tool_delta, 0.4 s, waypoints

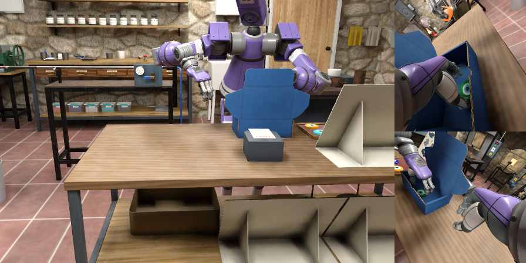R 43 263 1386, 19 98 3, 51 -7 -86, 24, tips 15 27 125, 21 66 125, 4 66 125, -12 67 122. L 293 370 1380, 2 100 -7, 92 1 40, 72, tips 15 -3 124, 24 -90 125, 6 -90 125, -10 -40 65. Base. Camera 416, 0 29 96, 100 -1 0

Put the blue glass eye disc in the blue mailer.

R500500500500500500501i500501500m500500500r500500500 L486539438499500495501i500500500m500500500r500500500 B500500500
